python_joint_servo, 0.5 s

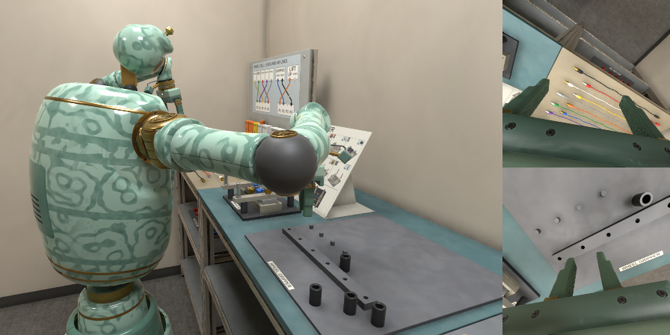R joints 117 90 -98 129 -125 118 34, 360 -398 108, 0 1 -100, -57 -82 0, 33. L joints 155 70 -107 128 157 -123 101, 378 298 273, 21 0 -98, 0 100 -1, 110. Torso joints 254. Base. Camera -214 -864 388, 63 74 -24, 76 -65 0
right.servo_j([2.042, 1.579, -1.714, 2.243, -2.178, 2.057, 0.587])
right.gripper.move(0.033)
left.servo_j([2.706, 1.215, -1.869, 2.228, 2.744, -2.138, 1.754])
left.gripper.move(0.110)
torso.move(0.254)
base.move(0.000, 0.000, 0.000)

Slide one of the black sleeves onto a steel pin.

right.servo_j([1.987, 1.774, -1.691, 2.005, -2.268, 2.059, -0.088])
left.servo_j([2.714, 1.214, -1.869, 2.226, 2.753, -2.145, 1.759])
torso.move(0.252)
